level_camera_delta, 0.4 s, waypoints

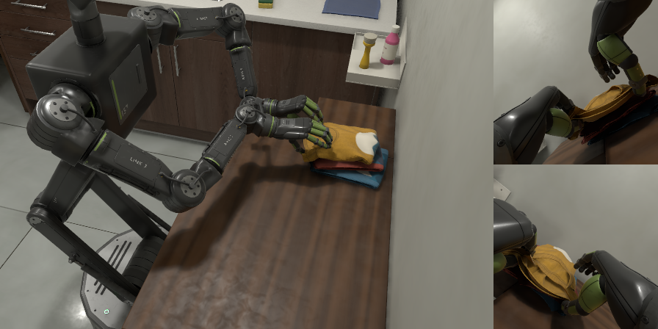R 204 854 964, 62 79 -6, 78 -62 -8, 70, tips 15 4 124, 21 89 125, 4 89 126, -13 90 121, -27 89 109. L 227 867 1079, 84 47 -27, -45 88 15, 2, tips 15 -36 125, 20 -54 126, 4 -51 127, -12 -47 122, -28 -49 110. Base. Camera 933, 0 70 72, 100 -1 0

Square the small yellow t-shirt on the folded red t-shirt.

R507496499500500500499t500500500i500500500m500500500r500500500l499503499 L500501500500500500498t502480493i500514494m500506497r500500500l500500500 B500500500
